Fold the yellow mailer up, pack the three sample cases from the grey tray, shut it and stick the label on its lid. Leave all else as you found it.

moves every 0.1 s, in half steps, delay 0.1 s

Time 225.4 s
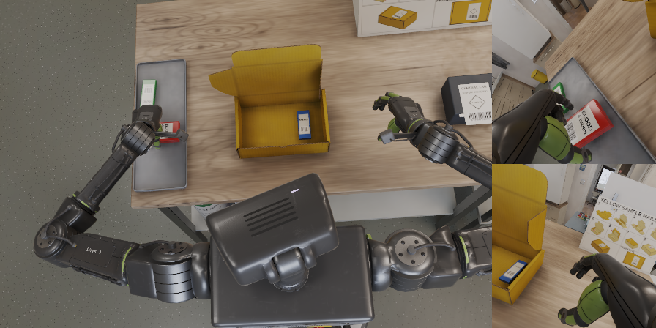C570 R553792378465593512500487599063t515508624i524585625m506586626r490541565l479539560e629746299 L406820388489599499503500400054t515500624i515406625m507456574r490460566l478461559e368771300

L499510497
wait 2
Lt500495500i500504500
hold
Lt500495500i500504500
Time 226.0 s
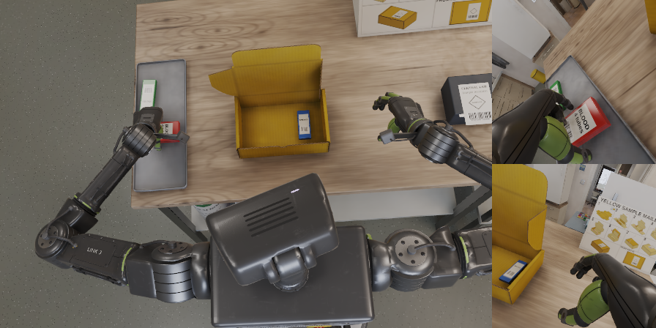C570 R553792378465593512500487599063t515508624i524585625m506586626r490541565l479539560e629746299 L406822388489599500503500400050t515497624i515409625m507456574r490460566l478461559e369771299

Lt500495500i500504500
Lt500495500i500505500
Lt500496500i500504500
Lt500496500i500505500
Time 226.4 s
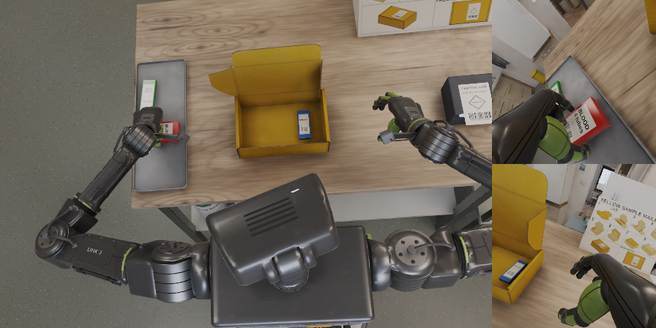C570 R553792378465593512500487599063t515508624i524585625m506586626r490541565l479539560e629746299 L406822388489599500503500400041t515491624i515414625m507456574r490460566l478461559e369771299

Lt500496500i500505500
Lt500496500i500505500
Lt500501500i500501500
Lt501494500i501507500m500500499r500500499l501500499
Lt501485499i502515499m500500497r500500497l501500497
Lt501479497i502520497
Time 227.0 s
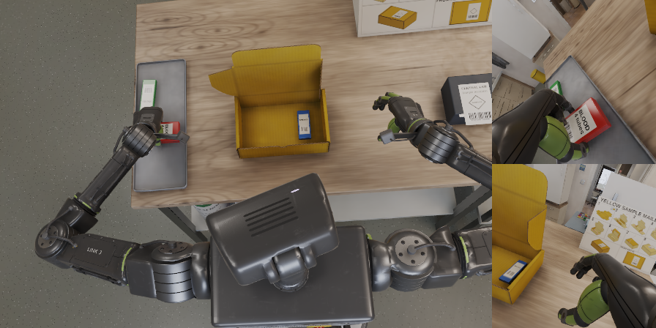C570 R553792378465593512500487599063t515508624i524585625m506586626r490541565l479539560e629746299 L406822388489599500503500400036t515488624i515419626m507456573r490460565l479461559e369771299

Lm500500497r500500497l501500497
Lt501478496i501521496m500500497r500500497
Lm500500497l500500498
Lt501479497m500500497r500500497l500500498
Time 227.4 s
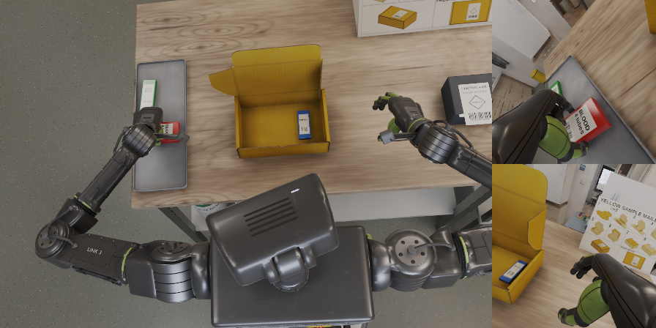C570 R553792378465593512500487599063t515508624i524585625m506586626r490541565l479539560e629746299 L406822388489599500503500400034t515487624i515420626m507456569r490460561l479461555e369771299

L500496500
L500484500m500500497r500499497l500499498
L501464498
L499432497m500500497r500499498l500499498
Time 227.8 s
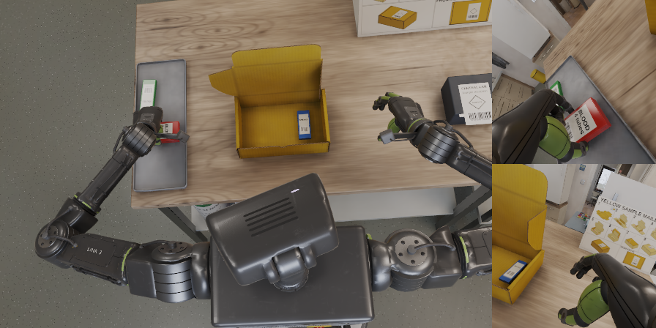C570 R553792378465593512500487599063t515508624i524585625m506586626r490541565l479539560e629746299 L406820388490599499503500400034t515487624i514420625m507456566r490460558l479460553e368770300

L501414498500502500500
L511434497500516500500
L522472494500530500500m500499499r499499499l500499499
L526488495500536500500
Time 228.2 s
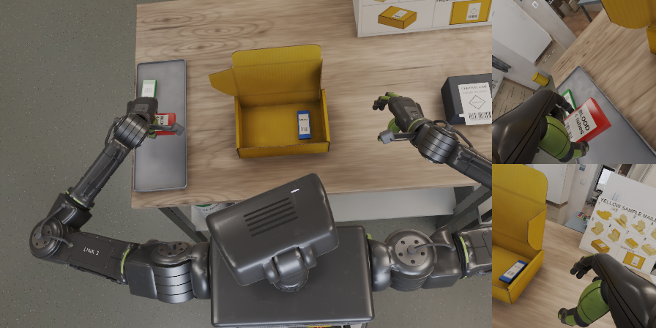C570 R553792378465593512500487599063t515508624i524585625m506586626r490541565l479539560e629746299 L408806387489599501494500400034t515487624i514420625m507456563r490459557l478459551e367766300

L526488495500536500500
L525488496500536500500r500498499
L526490495498536499500
L526490495499536497500
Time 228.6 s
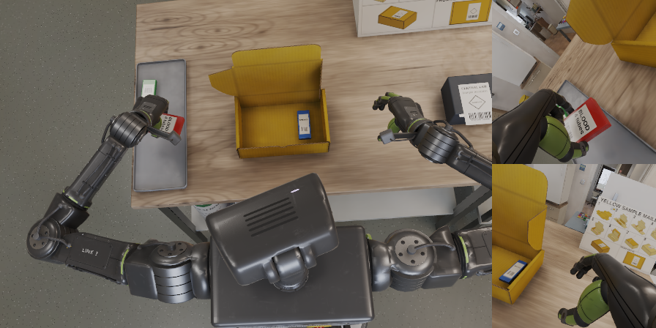C570 R553792378465593512500487599063t515508624i524585625m506586626r490541565l479539560e629746299 L413804387489599503467500406035t515487624i514420625m507455563r490457556l478458551e367765301

L526488495501536498500
L525488494500536500500
L526490495500536500500
L525490496500536500500
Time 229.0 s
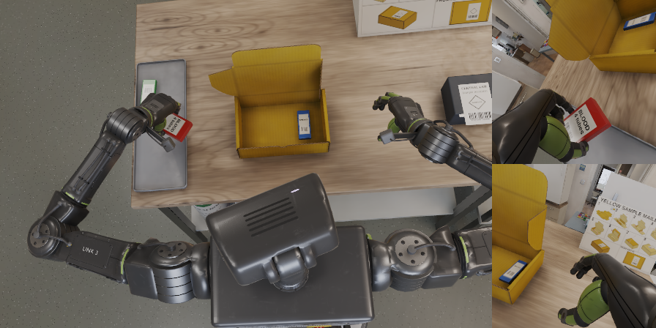C570 R553792378465593512500487599063t515508624i524585625m506586626r490541565l479539560e629746299 L419802386491599506442500418035t515487624i514420625m507455563r490457556l478458551e367765302

L526490495500536500500
L525490494498536499500
R499498497 L525488494498536499500
L526488495500536500500
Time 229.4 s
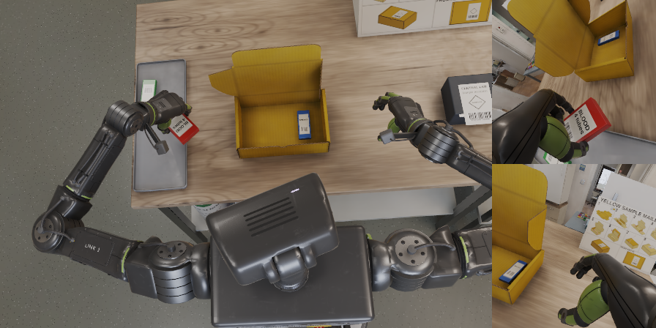C570 R553792378465593512500487599063t515508624i524585625m506586626r490541565l479539560e629746299 L425801386493599508422500437035t515487624i514420625m507455563r490457556l478458551e369767307

L526488495500536500500
L526488495500538500500
L528490496500536500500t500478496
L545492499500530500500
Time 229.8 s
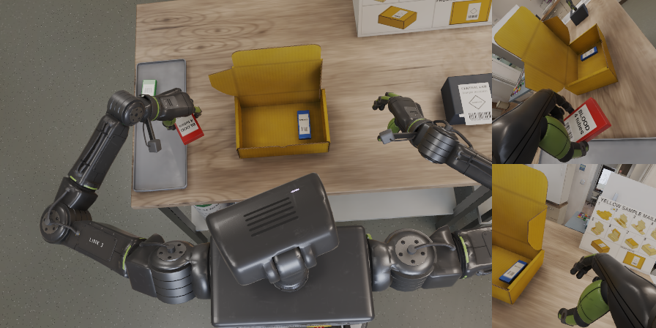C570 R553792378465593512500487599063t515508624i524585625m506586626r490541565l479539560e629746299 L431798385496599510408500462035t515487624i514420625m507455563r490457556l478458551e373769313

L564494501500524500500e528510547
L584496503500518500500
L598498507500514500500
L604500506500512500500
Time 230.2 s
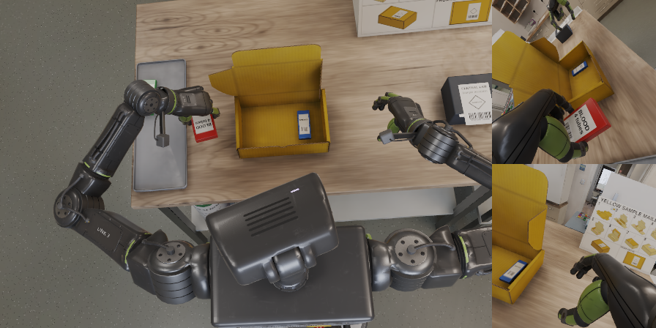C570 R553792378465593512500487599063t515508624i524585625m506586626r490541565l479539560e629746299 L446798386498599510402500478034t514487624i514420625m507455563r490457556l478458551e381773325

L605500507500512500500
L603498507500512500500
L601498506501512498500
L601498506501512498500
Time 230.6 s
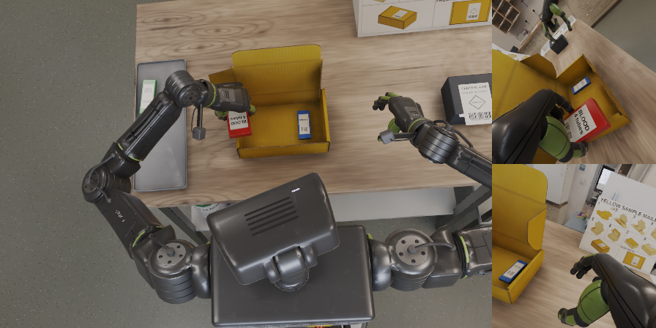C570 R553792378465593512500487599063t515508624i524585625m506586626r490541565l479539560e629746299 L470798388498600510401500488034t514487624i514420625m507455563r490457556l478458551e395776338

L596502506503512499500
L577522504502508501500
L550544502500504500500
L526554499
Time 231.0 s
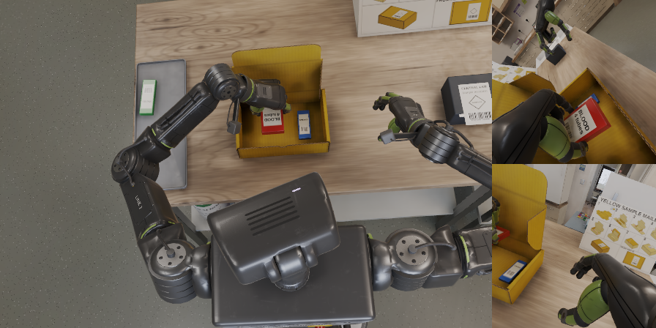C570 R554792378465593512500487599063t515508624i524585625m506586626r490541565l479539560e629746299 L489802389499599510400499495034t514487624i514420625m507455563r490457556l478458551e408778345

L511558497
L501556498
L498552496
L497540498
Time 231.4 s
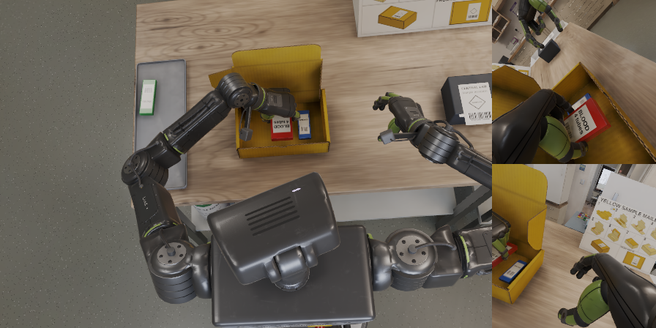C570 R553792378465593512500487599063t515508624i524585625m506586626r490541565l479539560e629746299 L492815390499600510400500495034t514487624i514420625m507455563r490457556l478458551e410784342

L498528499
L499520497
L498516496
hold
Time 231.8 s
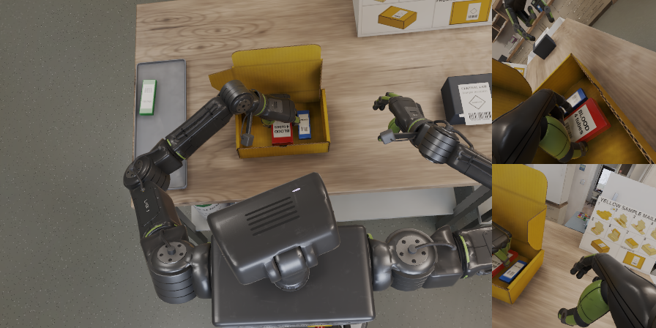C570 R553792378465593512500487599063t515508624i524585625m506586626r490541565l479539560e629746299 L492821389499599510400500495034t514487624i514420625m507455563r490457556l478458551e410787341

L498500499
L498500499
hold
Lt501484498i502516498
Lt501495500i501505500
Lt500501500i500499500
Lt500503500i500497500
Lt500505500i500495500
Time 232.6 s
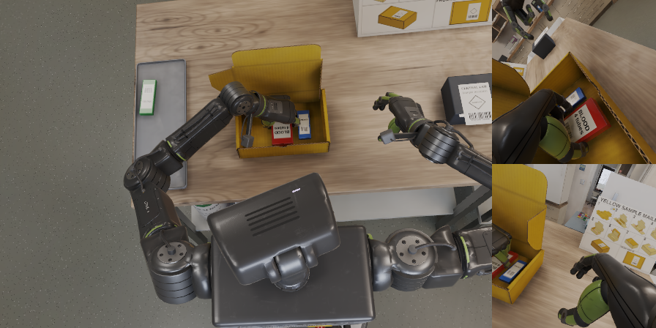C570 R553792378465593512500487599063t515508624i524585625m506586626r490541565l479539560e629746299 L492822389500599510400500495037t514489624i515418625m507455563r490457556l478458551e410787341

Lm500501505r500502504l500501504
Lt500502500m500502507l500501503
Lm500502507r500502507l501502505
Lt500499500m500500506r500500504l500501502
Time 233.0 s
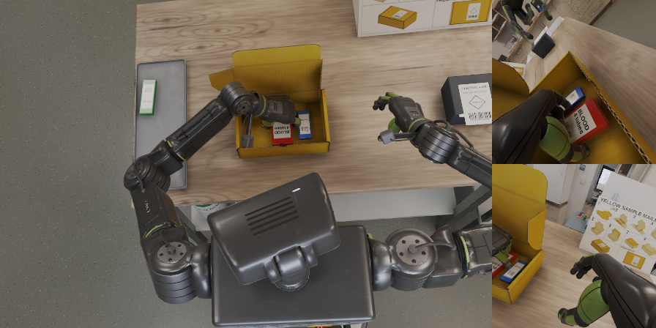C570 R553792378465593512500487599063t515508624i524585625m506586626r490541565l479539560e629746299 L492822390499599510400500495042t515493624i515414625m507457569r490459559l478459554e410787341

Lr500500504l500500502
L498494499m499499503l500500502
L498478499r500500502
L499454497m500500501r500500502e495476513
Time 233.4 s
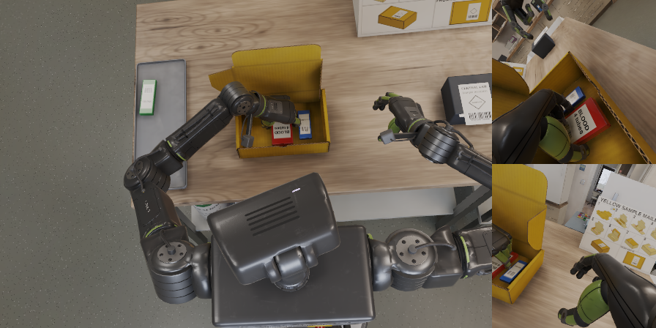C570 R553792378465593512500487599063t515508624i524585625m506586626r490541565l479539560e629746299 L492821390499599510400500495042t515492624i515414625m506457574r490459564l478460557e410786341

L498428499l501500502
L497414498r500501501
L486414496
L468426495503502499500
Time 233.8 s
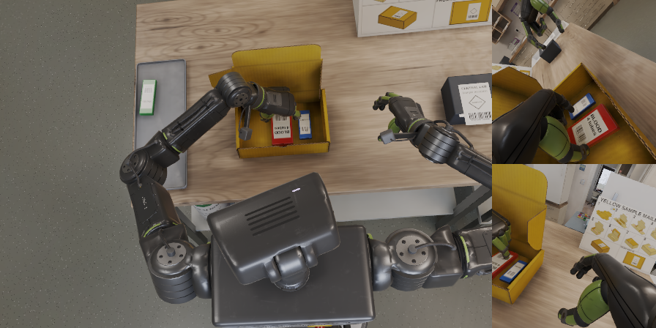C570 R553792378465593512500487599063t515508624i524585625m506586626r490541565l479539560e629746299 L491806389499599510400500495042t515492624i515414625m506457574r490460566l479460559e408778345

L437458493504502500500
L409484488504502500500
L398496488505502499500
L398498488505502499500
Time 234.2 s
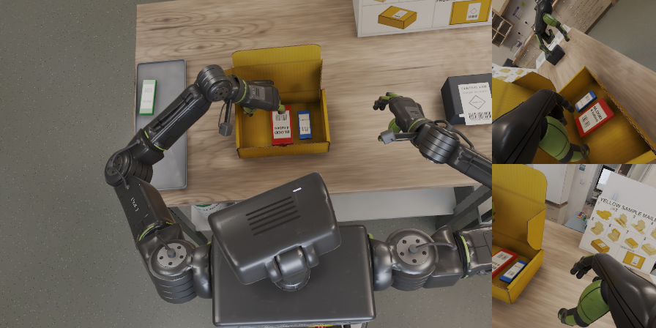C570 R553792378465593512500487599063t515508624i524585625m506586626r490541565l479539560e629746299 L476798388500599514400500497042t515492624i515414625m506457574r490460566l479460559e395776338

L398498488504502500500
L397498490506502501500
L398498488506502501500
L399498489504502500500
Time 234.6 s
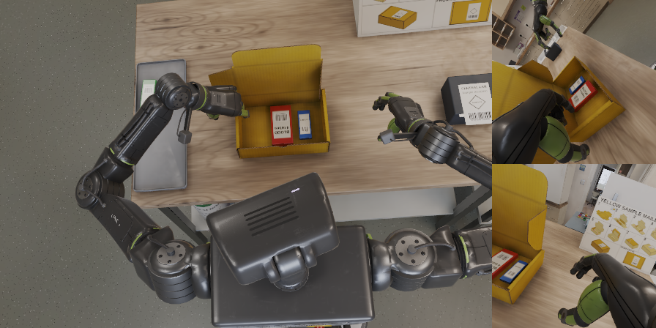C570 R553792378465593512500487599063t515508624i524585625m506586626r490541565l479539560e629746299 L454798386500598519400500498042t515492624i515414625m506457574r490460566l479460559e381773325

L398496491504502500500
L399498498506502501500
L408504522507502500500
L419510547509502501500
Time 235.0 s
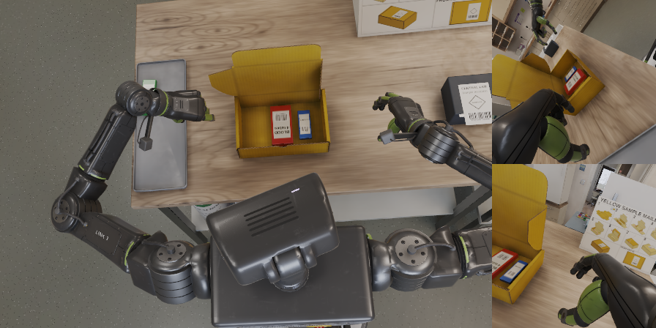C570 R553792378465593512500487599063t515508624i524585625m506586626r490541565l479539560e629746299 L432798386500597524400500500042t515492624i515414625m506457574r490460566l479460559e374770314

L424512562511502502500
L424510562511504502500
L423510559512504500500
L423510559513502501500
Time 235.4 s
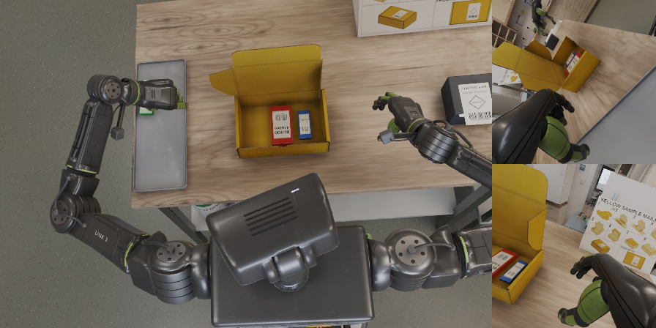C570 R553792378465593512500487599063t515508624i524585625m506586626r490541565l479539560e629746299 L414801400501595531400501502042t515492624i515414625m506457574r490460566l479460559e376771319

L422510561512502503500e520488537
L426512558511504502500
L447524543508502502500
L470538524505500503500
